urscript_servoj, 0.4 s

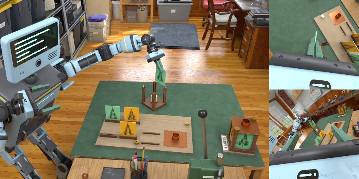R joints 96 50 -14 134 -88 60 42, 405 -139 415, 48 87 -7, 81 -47 -35, 110. L joints 138 64 -86 56 -75 79 -31, 628 561 245, 56 -25 -79, -40 -91 0, 2. Torso joints 371. Base. Camera 1130 -783 1028, -39 75 -54, 89 45 -2
servoj([1.6772, 0.8746, -0.2360, 2.3330, -1.5348, 1.0443, 0.7345]) # right
rq_move(0) # right
servoj([2.4154, 1.1216, -1.5071, 0.9775, -1.3101, 1.3805, -0.5375]) # left
rq_move(250) # left
set_torso([0.371])
set_base([0.000, 0.000, 0.0000])

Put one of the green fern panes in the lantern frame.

servoj([2.4003, 1.1332, -1.5066, 0.9937, -1.3078, 1.3659, -0.5372]) # left
rq_move(255) # left
set_base([0.000, 0.000, 0.0002])
